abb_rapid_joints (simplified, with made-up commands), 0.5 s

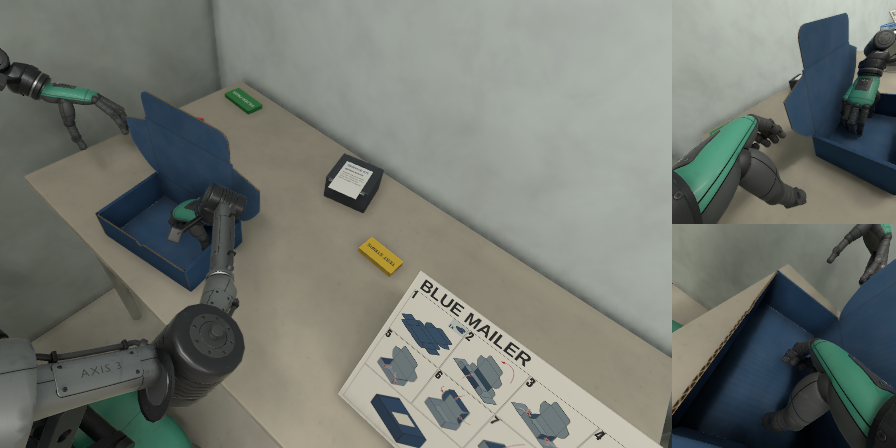R joints 51 25 -67 70 86 -56 -56, 482 -23 16, -3 1 -100, 9 100 0, 80, tips 15 0 124, 21 93 125, 5 97 124, -13 95 122, -27 93 108. L joints 21 42 -10 85 90 -64 -30, 517 258 144, -3 -46 -89, -82 51 -24, 80, tips 15 1 125, 21 -95 126, 4 -94 125, -12 -95 122, -27 -92 108. Torso joints 319. Base. Camera 137 -512 775, 59 25 -76, 52 -84 13
T_ROB_R: MoveAbsJ [51.2,25.1,-67.3,70.2,86.0,-56.4,-56.1], v10, fine, tool0;
T_ROB_R: g_MoveTo 79.9;
T_ROB_R: Set_thumb [15.0,-0.1,124.1];
T_ROB_R: Set_index [21.2,93.1,125.4];
T_ROB_R: Set_middle [4.9,96.5,123.8];
T_ROB_R: Set_ring [-12.6,94.7,121.7];
T_ROB_R: Set_little [-27.3,93.0,107.8];
T_ROB_L: MoveAbsJ [20.8,42.4,-9.7,85.5,89.5,-64.2,-30.5], v10, fine, tool0;
T_ROB_L: g_MoveTo 80.0;
T_ROB_L: Set_thumb [15.3,0.7,124.6];
T_ROB_L: Set_index [20.9,-94.5,125.6];
T_ROB_L: Set_middle [3.9,-94.1,125.3];
T_ROB_L: Set_ring [-12.2,-94.6,121.7];
T_ROB_L: Set_little [-27.1,-92.2,108.1];
Set_torso [318.9];
Set_base [0.0,0.0,0.0];

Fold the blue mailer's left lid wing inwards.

T_ROB_R: MoveAbsJ [50.2,24.2,-67.5,66.9,86.6,-56.1,-58.6], v30, fine, tool0;
T_ROB_R: g_MoveTo 78.9;
T_ROB_R: Set_thumb [15.2,-0.2,124.4];
T_ROB_R: Set_index [21.1,93.4,125.4];
T_ROB_R: Set_middle [3.6,93.4,125.7];
T_ROB_R: Set_ring [-12.7,95.0,121.2];
T_ROB_R: Set_little [-27.8,96.1,107.0];
T_ROB_L: MoveAbsJ [26.0,35.7,-8.5,73.2,92.7,-61.1,-20.9], v100, fine, tool0;
T_ROB_L: g_MoveTo 80.3;
T_ROB_L: Set_thumb [15.2,0.7,124.8];
T_ROB_L: Set_index [20.9,-94.7,125.5];
T_ROB_L: Set_middle [3.8,-93.4,125.2];
T_ROB_L: Set_ring [-12.3,-94.8,121.7];
T_ROB_L: Set_little [-27.8,-95.4,106.3];
Set_torso [318.0];
Set_base [0.2,0.2,0.0];
